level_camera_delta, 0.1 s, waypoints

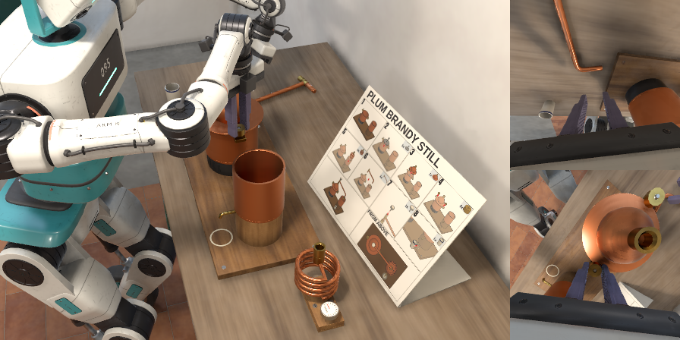R -46 858 1089, 0 100 0, 70 0 72, 28. L -67 949 1374, -42 87 -26, 53 0 -85, 35. Base. Camera 1053, -1 67 74, 100 1 0

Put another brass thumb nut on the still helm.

R501501500501511500472 L501500499 B500500500
